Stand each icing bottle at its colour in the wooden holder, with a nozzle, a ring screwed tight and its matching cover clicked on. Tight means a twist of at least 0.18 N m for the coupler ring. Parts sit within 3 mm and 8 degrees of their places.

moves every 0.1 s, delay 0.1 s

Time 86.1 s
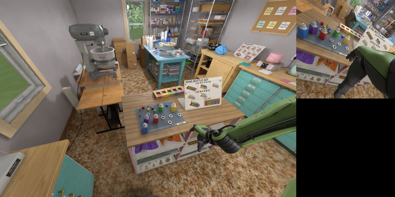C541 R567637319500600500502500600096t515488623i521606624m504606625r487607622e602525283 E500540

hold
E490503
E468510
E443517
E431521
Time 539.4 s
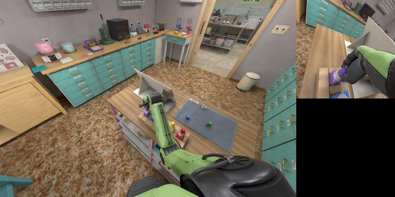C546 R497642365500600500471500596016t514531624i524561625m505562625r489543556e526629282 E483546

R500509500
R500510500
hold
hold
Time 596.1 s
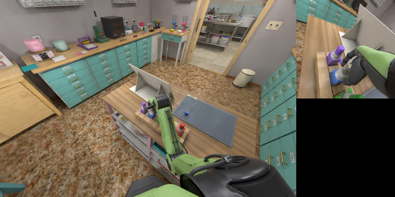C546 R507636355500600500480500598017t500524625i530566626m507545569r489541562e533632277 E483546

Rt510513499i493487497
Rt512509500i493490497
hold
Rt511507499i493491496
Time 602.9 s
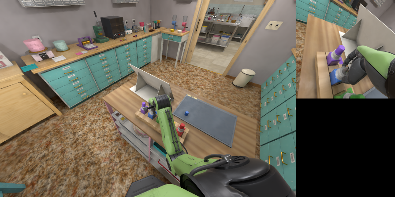C546 R507636355500600500480500598015t509525625i521565626m507545569r489541562e533632276 E483546

hold
Rt503499499i498502500
Rt501496499i499505500
Rt499496500i500505500
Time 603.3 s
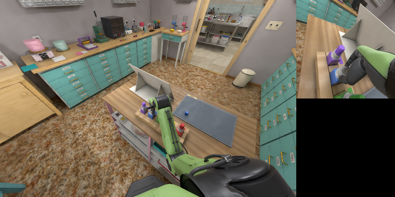C546 R507636355500600500480500598017t517524625i515566626m507545569r489541562e533632276 E483546

Rt492498500i506502500
R500500500t485502500i514498500
Rt481507500i517493500
Rt487509500i513492500
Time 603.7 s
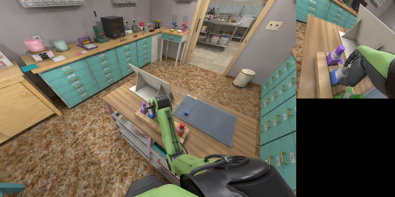C546 R507636355500600500480500598022t510521624i521570626m507545569r489541562e533632276 E483546

Rt496511500i504490499
Rt505513500i496488498
Rt509513499i492487497
Rt511508500
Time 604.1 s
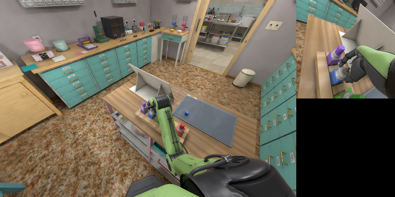C546 R507636355500600500480500598006t498531624i532559625m507545569r489541562e533632276 E483546

Rt512507500i494491497
Rt512507499i493491496
Rt512508498i492491496
Rt513509497i491491496
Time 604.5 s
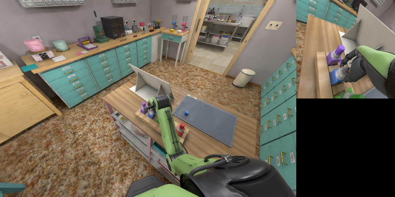C546 R507636355500600500480499598009t502529625i530560626m507545569r489541562e533632276 E483546

Rt514510497i492491496
Rt514512497i493490496
Rt512513496i494489496
hold
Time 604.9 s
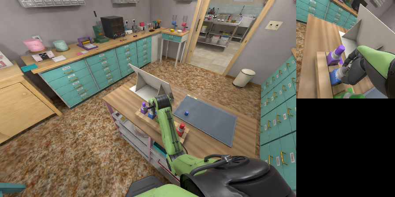C546 R507636355500600500480500598015t511525625i520565626m507545569r489541562e533632276 E483546

Rt504500499i497501500
Rt502497500i499504501
Rt501496500i500505500
R500500500t496497500i504503500
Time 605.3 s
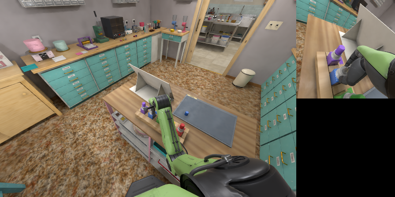C546 R507636355500600500480500598019t517523624i515568626m507545569r489541562e533632276 E483546

Rt488501500i511500500
Rt482506500i516495500
Rt483509500i515492500
Rt491510500i507491499
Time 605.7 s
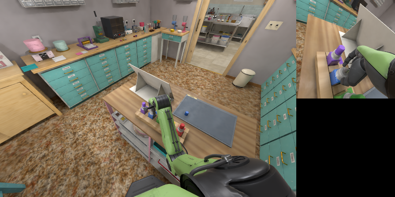C546 R507636355500600500480500598020t506522625i525569626m507545569r489541562e533632276 E483546

Rt502511499i499489498
Rt509513499i493487497
Rt512509500
Rt511507500i493491497
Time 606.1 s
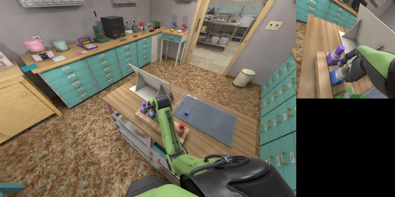C546 R507637355500600500480500598005t499532624i532559626m507545569r489541562e533632276 E483546

Rt512507499
Rt512507498i492491496
Rt512508498i492491496
Rt513509497i491491496
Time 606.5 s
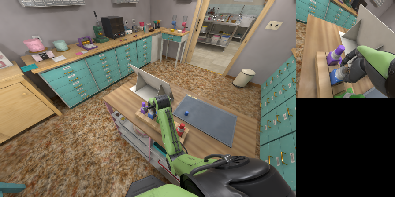C546 R507636355500600500480499598010t503529625i529561626m507545569r489541562e533632276 E483546

Rt513511497i492490496
Rt512513496i493489496
Rt510514497i496488497
Rt505501499i497501500
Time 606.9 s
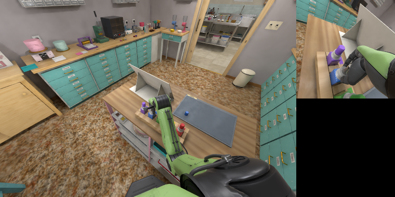C546 R507637355500600500480500598016t513524625i518565626m507545569r489541562e533632276 E483546

Rt503498499i499503500
Rt502496500i499505500
Rt499497500i501503500
R500500500t491499500i508501500
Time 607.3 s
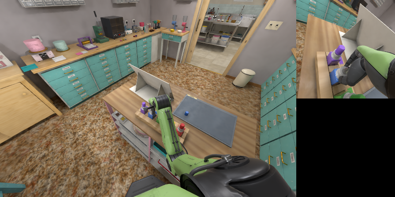C546 R507637355500600500480500598020t517522624i515569626m507545569r489541562e533632276 E483546

Rt484504500i515497500
Rt481508500i517493500
Rt488509500i511492500
Rt498510500i502490499
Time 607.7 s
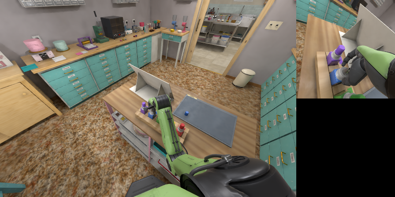C546 R507637355500600500480500598018t502523625i529567626m507545569r489541562e533632276 E483546

Rt507512499i495487497
Rt510513499i492487497
Rt511508500i493490497
Rt511507500i493491497
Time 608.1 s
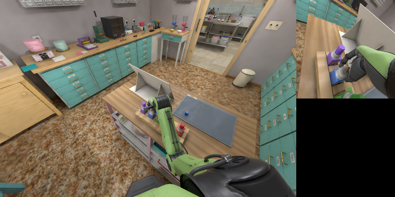C546 R507637355500600500480500598005t499532624i532559626m507545569r489541562e533632276 E483546

Rt512507499i493491496
Rt512508498i492491496
Rt513509497i491491496
Rt513510497i491490496
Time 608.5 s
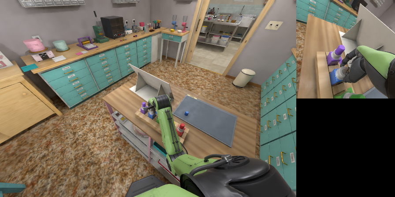C546 R507637355500600500480500598011t503528625i528562626m507545569r489541562e533632276 E483546

Rt513512496i493489496
Rt511513496i495488496
Rt509514496
Rt504500500i498502500
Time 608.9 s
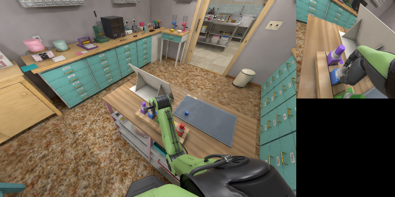C546 R507637355500600500480500598016t514524625i517565626m507545569r489541562e533632276 E483546

Rt502497500i499505500
Rt500496500i499505500
R500500500t494497500i504503500
Rt486501500i512499500
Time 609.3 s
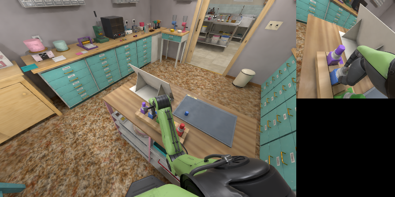C546 R507637355500600500480500598021t517521625i515569626m507545569r489541562e533632276 E483546

Rt481506500i517494500
Rt484509500i515492500
Rt494510499i506491499
Rt504512499i497488498
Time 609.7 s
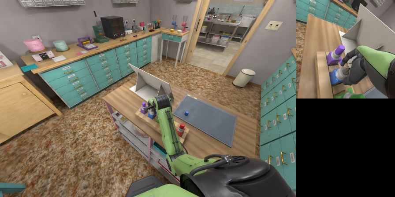C546 R507637355500600500480500598016t499524625i531566626m507545569r489541562e533632276 E483546

Rt510514499i492486497
Rt511508500i493490498
Rt512507500i494491497
Rt512507499i493491496
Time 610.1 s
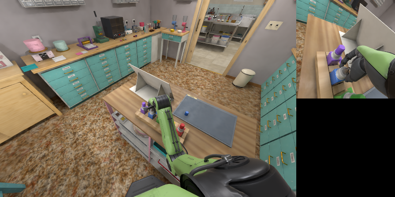C546 R507637355500600500480500598006t499531624i531559626m507545569r489541562e533632276 E483546

Rt512508498i492491496
Rt513509498i492491496
Rt514510497i492491496
R500500500t515511497i493490496
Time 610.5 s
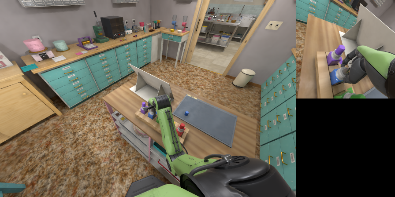C546 R507637354500600500480500598011t503527624i526562626m507545569r489541562e533632276 E483546

Rt515512497i493490496
Rt515513497i496489497
Rt510499500i496502500
Rt510496500i497505500
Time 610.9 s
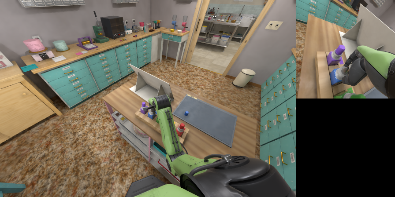C546 R506637355500600500480499598014t507525624i517564626m507545569r489541562e532632276 E483546

Rt507494500i498506500
Rt501496500i502504500
Rt490500500i509501500
Rt483505500i516496500
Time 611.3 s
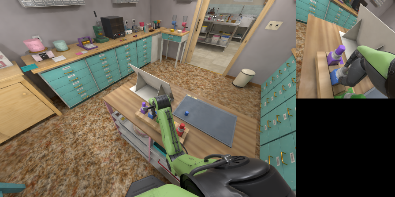C546 R507637355500600500480500598022t517520624i515570626m507545569r489541562e533632276 E483546

Rt482508500i517492500
Rt490509500i510491500
Rt500511500i500490499
Rt508513499i493487497
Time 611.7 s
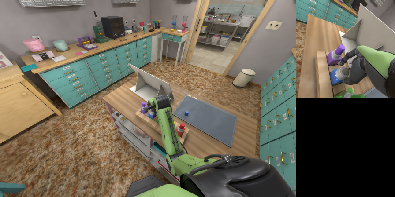C546 R507637355500600500480500598013t497527624i533563626m507545569r489541562e533632276 E483546

Rt510513499i492487496
Rt511508500i494491497
Rt512507500i494491497
Rt513507499i493492497
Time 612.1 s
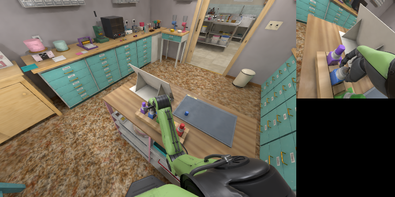C546 R507637355500600500480500598006t499531624i531559626m507545569r489541562e533632276 E483546

Rt513508498i492492496
Rt514509498i491492496
Rt516509497i492491496
Rt517510498i492490497
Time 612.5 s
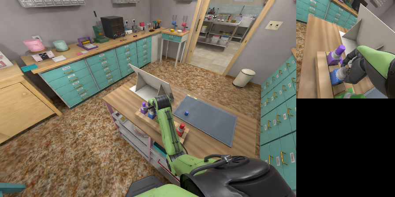C546 R506637355500600500480500598010t501528624i525562626m507545569r489541562e533632276 E483546

Rt518511498
hold
Rt510509498i499493498
Rt508499500i499501500
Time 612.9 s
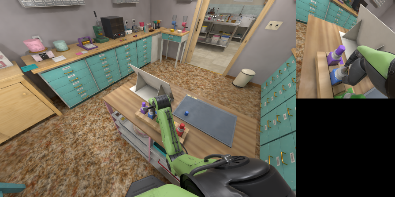C546 R506637355500600501480499598013t509526624i516564626m507545569r489541562e532632276 E483546

Rt507493500i499507500
hold
Rt504496500
Rt500499500
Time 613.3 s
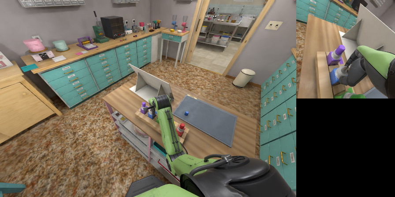C546 R507637355500600500480500598021t516521624i514569626m507545569r489541562e533632276 E483546

Ri501501500
Rt500501500i501500500
Rt499501500i500501499m500500502r500500501
Rm499499505r501499504
Ri500502500
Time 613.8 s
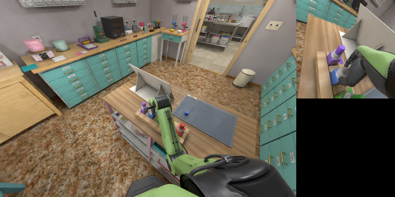C546 R507637355500600500480500598022t517521624i515571626m507545570r489541562e533632276 E483546

Rt499499500i500503500
hold
R500501500
hold
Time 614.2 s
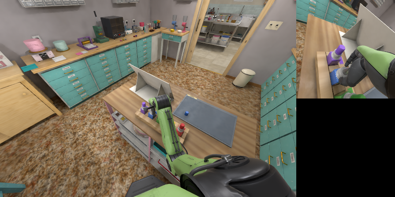C546 R507637355500600500480500598024t515520624i515574625m506544574r490540566e533632276 E483546

hold
R500501500
hold
hold
R499501500
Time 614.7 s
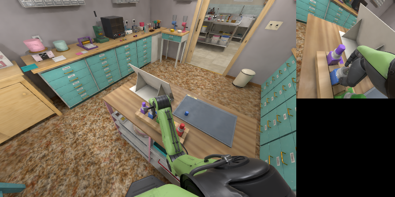C546 R507637355500600500480500598024t515520624i515574625m506544574r490540566e533632276 E483546

hold
hold
R500501499
hold
hold
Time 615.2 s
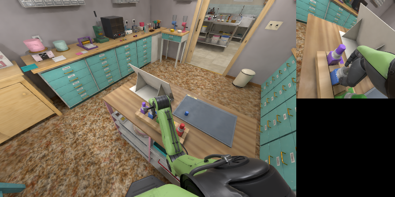C546 R507638355500600500480500598024t515520624i515574625m506544574r490540566e533632276 E483546

hold
R500501500
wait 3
R500499500
R500498500
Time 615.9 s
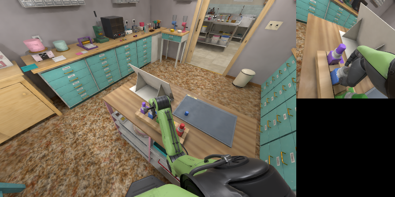C546 R507638354500600500480500598024t515520624i515574625m506544574r490540566e533632275 E483546

hold
R499498500
R499497500
hold
